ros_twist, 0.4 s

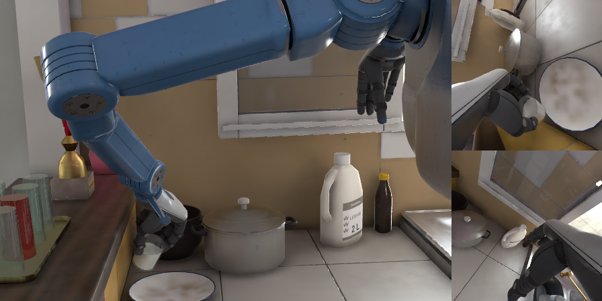R 596 89 440, 0 0 -100, 100 0 0, 136, tips 21 -15 175, 30 148 177, 6 149 178, -18 150 173, -40 147 146. L 569 658 120, 34 41 -85, -70 71 7, 51, tips 22 -29 176, 33 -101 178, 8 -101 178, -14 -61 79, -31 -59 72. Camera -966 526 670, 98 -4 -20, -5 -100 -3

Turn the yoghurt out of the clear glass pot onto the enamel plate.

right_twist: {linear: {x: 0.000, y: 0.000, z: 0.000}, angular: {x: 0.00, y: 0.00, z: 0.00}}
right_gripper: {position: 0.136}
right_thumb: {thumb_x: 0.000, thumb_y: 0.000, thumb_z: 0.000}
right_index: {index_x: 0.000, index_y: 0.000, index_z: 0.000}
right_middle: {middle_x: 0.000, middle_y: 0.000, middle_z: 0.000}
right_ring: {ring_x: 0.000, ring_y: 0.000, ring_z: 0.000}
right_little: {little_x: 0.000, little_y: 0.000, little_z: 0.000}
left_twist: {linear: {x: 0.000, y: 0.000, z: 0.000}, angular: {x: 0.00, y: 0.00, z: 0.00}}
left_gripper: {position: 0.036}
left_thumb: {thumb_x: 0.000, thumb_y: 0.000, thumb_z: 0.000}
left_index: {index_x: 0.000, index_y: 0.000, index_z: 0.000}
left_middle: {middle_x: 0.000, middle_y: 0.000, middle_z: 0.000}
left_ring: {ring_x: 0.000, ring_y: 0.000, ring_z: 0.000}
left_little: {little_x: 0.000, little_y: 0.000, little_z: 0.000}
